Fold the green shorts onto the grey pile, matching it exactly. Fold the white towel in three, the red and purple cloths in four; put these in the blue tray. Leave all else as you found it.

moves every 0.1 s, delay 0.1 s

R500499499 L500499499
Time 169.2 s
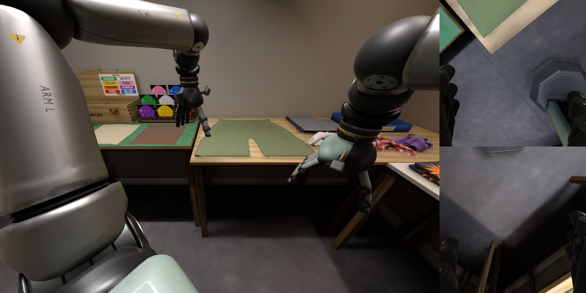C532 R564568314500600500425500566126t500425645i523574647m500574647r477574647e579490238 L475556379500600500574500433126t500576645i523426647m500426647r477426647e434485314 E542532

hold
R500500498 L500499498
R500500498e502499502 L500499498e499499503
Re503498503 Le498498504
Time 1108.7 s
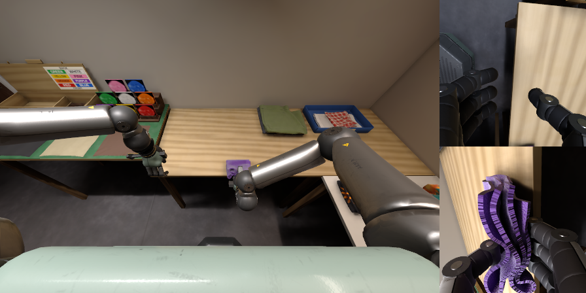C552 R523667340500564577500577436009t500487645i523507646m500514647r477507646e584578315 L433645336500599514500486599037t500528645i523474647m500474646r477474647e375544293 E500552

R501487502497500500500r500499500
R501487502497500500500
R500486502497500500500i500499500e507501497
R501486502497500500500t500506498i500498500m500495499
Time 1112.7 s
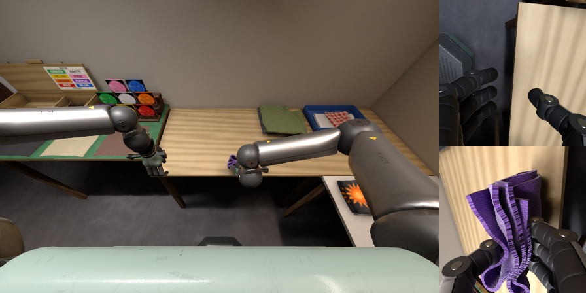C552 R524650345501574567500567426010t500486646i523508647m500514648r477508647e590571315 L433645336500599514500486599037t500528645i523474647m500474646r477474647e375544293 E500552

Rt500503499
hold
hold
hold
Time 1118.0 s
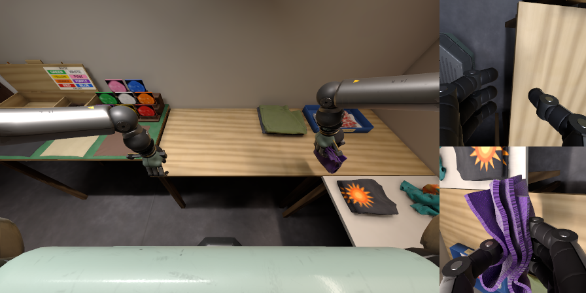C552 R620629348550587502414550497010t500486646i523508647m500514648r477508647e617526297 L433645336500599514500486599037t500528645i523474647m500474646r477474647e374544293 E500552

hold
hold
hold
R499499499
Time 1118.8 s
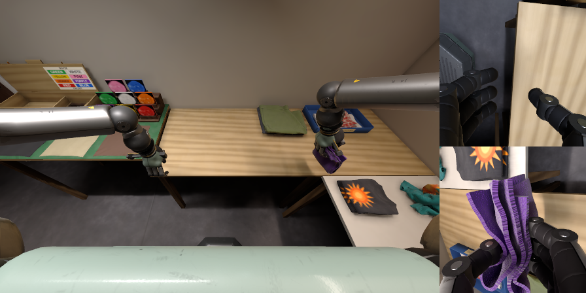C552 R619628348550586502414550497010t500486646i523508647m500514648r477508647e616526297 L433645336500599514500486599037t500528645i523474647m500474646r477474647e375544293 E500552

hold
hold
hold
hold
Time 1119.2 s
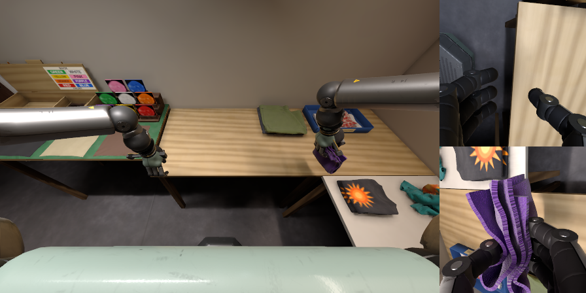C552 R619628348550586502414550496010t500486646i523508647m500514648r477508647e616526297 L433645336500599514500486599037t500528645i523474647m500474646r477474647e375544293 E500552

hold
hold
hold
hold
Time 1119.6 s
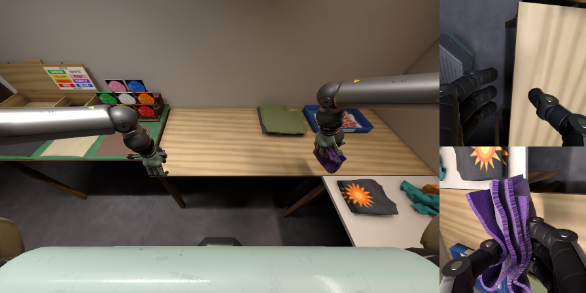C552 R619628348550586502414550497010t500486646i523508647m500514648r477508647e616526297 L433645336500599514500486599037t500528645i523474647m500474646r477474647e375544293 E500552

hold
hold
hold
hold
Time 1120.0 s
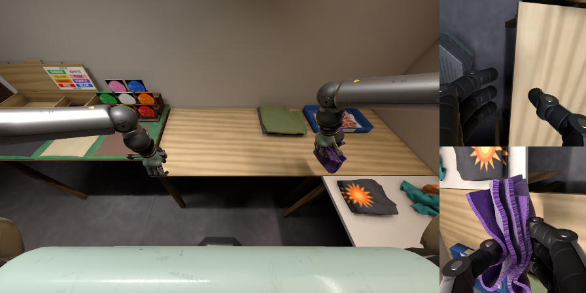C552 R619628348550586502414550497010t500486646i523508647m500514648r477508647e616526297 L433645336500599514500486599037t500528645i523474647m500474646r477474647e375544293 E500552

Rt500506499m500494499
Rm500488496
Rm500488495
Rt500505498
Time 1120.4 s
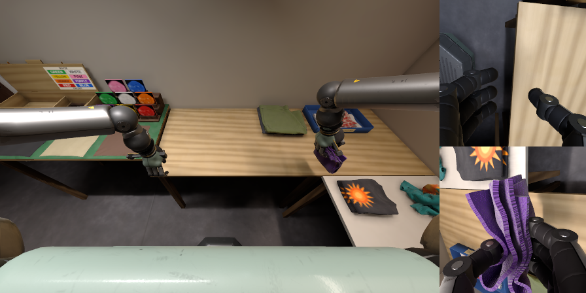C552 R619628348550586502414550497009t500487646i523508647m500513648r477508647e616526297 L433645336500599514500486599037t500528645i523474647m500474646r477474647e375544293 E500552

Ri500499499
hold
hold
hold
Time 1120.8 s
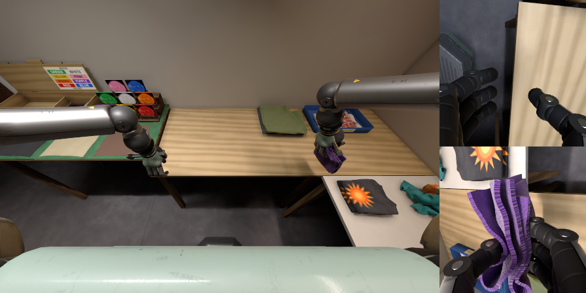C552 R619628348550586502414550497008t500487646i523508647m500513647r477508647e616526297 L433645336500599514500486599037t500528645i523474647m500474646r477474647e375544293 E500552

hold
hold
hold
hold
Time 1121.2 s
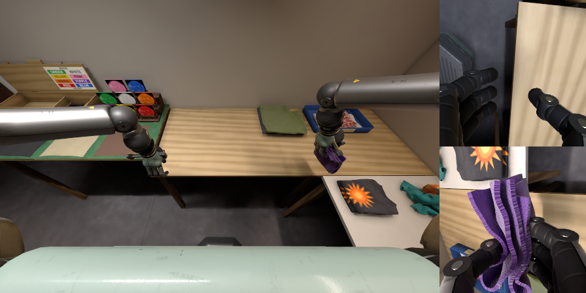C552 R619628348550586502414550497008t500487646i523509647m500513647r477508647e616526297 L433645336500599514500486599037t500528645i523474647m500474646r477474647e375544293 E500552

B503498500
B508495500
B516491500
B523488500
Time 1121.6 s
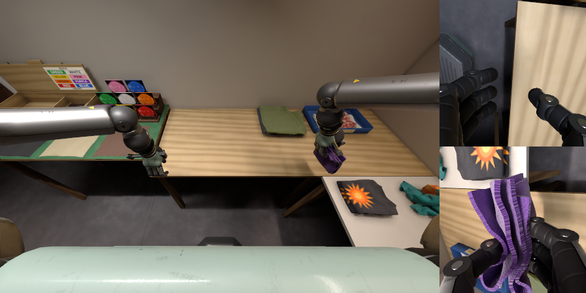C552 R620628349550586502414550497008t500487646i523509647m500513647r477508647e618526299 L433645337501599514500486599037t500528645i523474647m500474646r477474647e376544296 E500552

B529484500
B534481500
B539478499
B544475499
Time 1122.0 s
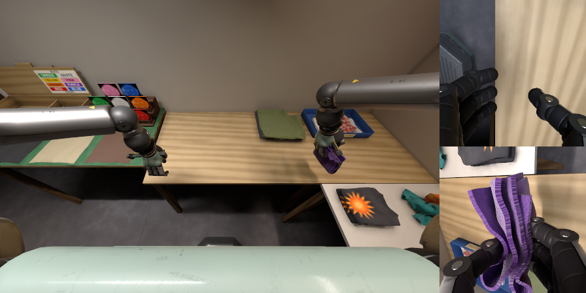C552 R619628348550586502414550496008t500487646i523509647m500513647r477508647e618526300 L433645337500599514500486599037t500528645i523474647m500474646r477474647e376544296 E500552

R501499499 B548473500
B551471500
B553470499
B555469499
